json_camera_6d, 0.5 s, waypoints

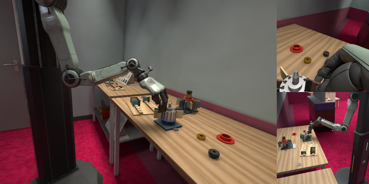R 128 66 724, 31 87 39, 56 17 -82, 0, tips 19 47 149, 31 66 150, 8 66 150, -14 52 67. Base. Camera 372, 6 -97 -24
{"arm": {"position": [0.128, 0.066, 0.724], "rotation": [0.771, -0.470, 0.429, 0.555, 0.166, -0.815], "gripper": 0.000, "thumb": [0.019, 0.047, 0.149], "index": [0.031, 0.066, 0.150], "middle": [0.008, 0.066, 0.150], "ring": [-0.014, 0.052, 0.067]}, "base": [0.000, 0.000, 0.000]}

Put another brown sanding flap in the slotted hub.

{"arm": {"position": [0.127, 0.074, 0.726], "rotation": [0.771, -0.470, 0.430, 0.555, 0.165, -0.815], "gripper": 0.000, "thumb": [0.021, 0.063, 0.143], "index": [0.029, 0.058, 0.148], "middle": [0.007, 0.059, 0.146], "ring": [-0.014, 0.052, 0.067]}, "base": [0.000, 0.000, 0.000]}
